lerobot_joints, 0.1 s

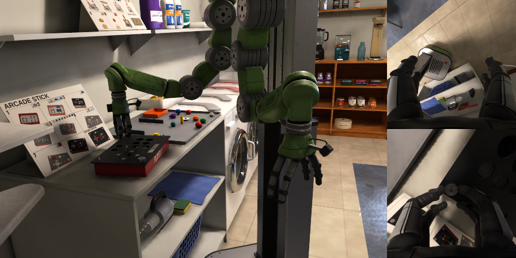R joints 3 3 33 75 123 144 18, 513 -218 71, 0 0 -100, -21 98 0, 22, tips 18 -19 147, 18 19 147, -18 18 146, -18 -17 147. L joints 89 -34 36 113 112 157 -134, 86 439 75, 0 0 -100, 92 39 0, 126, tips 18 74 147, 18 -74 147, -18 -74 147, -18 74 147. Torso joints 805. Base. Camera 498 1123 477, -20 -93 -29, -97 23 -5
{"right_j1.pos": 2.7, "right_j2.pos": 2.6, "right_j3.pos": 33.3, "right_j4.pos": 75.0, "right_j5.pos": 122.5, "right_j6.pos": 144.4, "right_j7.pos": 17.8, "right_grip.pos": 17, "right_thumb_x.pos": 18.0, "right_thumb_y.pos": -18.7, "right_thumb_z.pos": 146.8, "right_index_x.pos": 18.4, "right_index_y.pos": 19.0, "right_index_z.pos": 146.8, "right_middle_x.pos": -18.4, "right_middle_y.pos": 17.7, "right_middle_z.pos": 146.3, "right_ring_x.pos": -18.4, "right_ring_y.pos": -17.2, "right_ring_z.pos": 146.6, "left_j1.pos": 88.9, "left_j2.pos": -33.6, "left_j3.pos": 36.5, "left_j4.pos": 113.3, "left_j5.pos": 111.9, "left_j6.pos": 157.2, "left_j7.pos": -134.3, "left_grip.pos": 100, "left_thumb_x.pos": 18.4, "left_thumb_y.pos": 74.0, "left_thumb_z.pos": 146.6, "left_index_x.pos": 18.4, "left_index_y.pos": -74.0, "left_index_z.pos": 146.6, "left_middle_x.pos": -18.4, "left_middle_y.pos": -74.0, "left_middle_z.pos": 146.5, "left_ring_x.pos": -18.4, "left_ring_y.pos": 74.1, "left_ring_z.pos": 146.5, "t1.pos": 804.5, "forward.pos": 0.0, "left.pos": 0.0, "turn_left.pos": 0.0}

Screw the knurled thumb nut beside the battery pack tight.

{"right_j1.pos": 3.1, "right_j2.pos": 3.7, "right_j3.pos": 31.5, "right_j4.pos": 76.0, "right_j5.pos": 122.1, "right_j6.pos": 145.0, "right_j7.pos": 27.1, "right_grip.pos": 3, "right_thumb_x.pos": 18.0, "right_thumb_y.pos": -4.2, "right_thumb_z.pos": 139.7, "right_index_x.pos": 18.4, "right_index_y.pos": -3.7, "right_index_z.pos": 136.7, "right_middle_x.pos": -18.4, "right_middle_y.pos": -2.5, "right_middle_z.pos": 136.6, "right_ring_x.pos": -18.4, "right_ring_y.pos": 3.6, "right_ring_z.pos": 136.4, "left_j1.pos": 88.9, "left_j2.pos": -33.6, "left_j3.pos": 36.5, "left_j4.pos": 113.3, "left_j5.pos": 111.9, "left_j6.pos": 157.3, "left_j7.pos": -134.3, "left_grip.pos": 100, "left_thumb_x.pos": 18.4, "left_thumb_y.pos": 74.0, "left_thumb_z.pos": 146.6, "left_index_x.pos": 18.4, "left_index_y.pos": -74.1, "left_index_z.pos": 146.5, "left_middle_x.pos": -18.4, "left_middle_y.pos": -74.1, "left_middle_z.pos": 146.5, "left_ring_x.pos": -18.4, "left_ring_y.pos": 74.1, "left_ring_z.pos": 146.5, "t1.pos": 804.5, "forward.pos": -0.2, "left.pos": 0.0, "turn_left.pos": 0.0}
